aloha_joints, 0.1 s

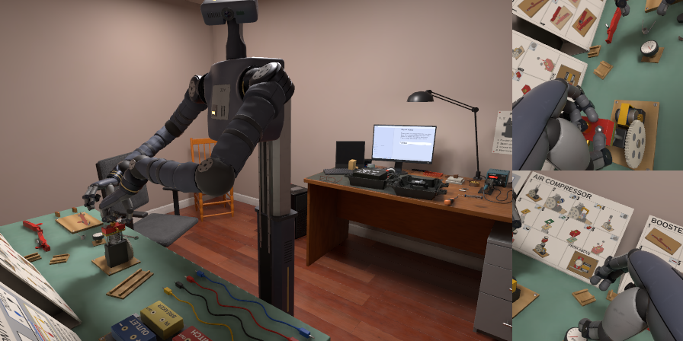R joints 6 61 -38 92 -19 16 90, 497 -280 984, 29 51 -81, 83 29 48, 46, tips 15 16 124, 24 77 126, 7 77 126, -10 40 66, -21 39 60. L joints 48 19 -81 98 25 -61 44, 474 -60 984, 0 -1 -100, -79 62 0, 6, tips 18 -32 106, 18 -62 107, 7 -44 74, -10 -40 66, -22 -39 60. Torso joints 905. Base. Camera 637 977 1383, -54 -81 -23, -83 56 -2
[0.834, 0.330, -1.405, 1.702, 0.443, -1.059, 0.768, 0.07, 0.018, -0.032, 0.106, 0.018, -0.062, 0.107, 0.007, -0.044, 0.074, -0.010, -0.040, 0.066, -0.022, -0.039, 0.060, 0.102, 1.059, -0.671, 1.599, -0.332, 0.286, 1.564, 0.48, 0.015, 0.016, 0.124, 0.024, 0.077, 0.126, 0.007, 0.077, 0.126, -0.010, 0.040, 0.066, -0.021, 0.039, 0.060, 0.905, 0.000, 0.000, 0.000]

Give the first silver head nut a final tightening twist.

[0.831, 0.327, -1.410, 1.685, 0.444, -1.047, 0.760, 0.01, 0.018, -0.036, 0.106, 0.018, -0.059, 0.108, 0.007, -0.044, 0.074, -0.010, -0.040, 0.066, -0.021, -0.039, 0.060, 0.109, 1.057, -0.677, 1.592, -0.334, 0.289, 1.567, 0.48, 0.015, 0.016, 0.124, 0.024, 0.077, 0.126, 0.007, 0.078, 0.125, -0.010, 0.040, 0.066, -0.021, 0.039, 0.060, 0.904, 0.000, 0.000, 0.000]
